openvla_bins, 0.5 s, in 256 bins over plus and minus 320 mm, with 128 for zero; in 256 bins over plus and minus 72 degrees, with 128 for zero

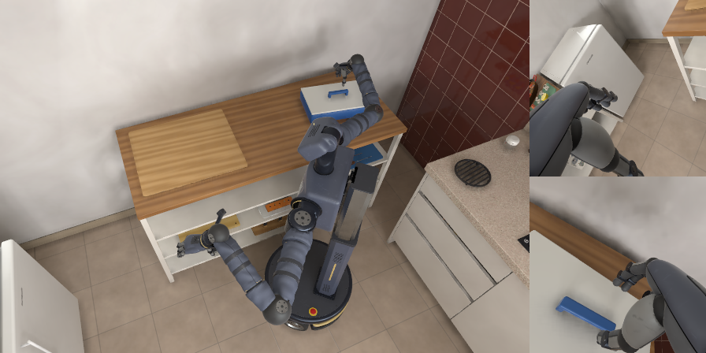R 437 -555 2155, -1 60 80, -21 -78 59, 67, tips 15 6 124, 24 87 125, 6 88 125, -10 40 63, -22 40 56. L -259 286 1452, -1 61 79, 98 16 -11, 96, tips 15 12 123, 21 -106 124, 4 -106 125, -13 -107 122, -28 -104 102. Base. Camera 1572, 1 -61 -79

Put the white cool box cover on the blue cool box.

128 118 115 128 128 128 186 128 128 128 128 128 128 128 128 128 128 128 128 128 128 129 128 128 128 128 128 128 255 128 128 128 128 128 128 128 128 128 128 128 128 128 128 128 128 128 128
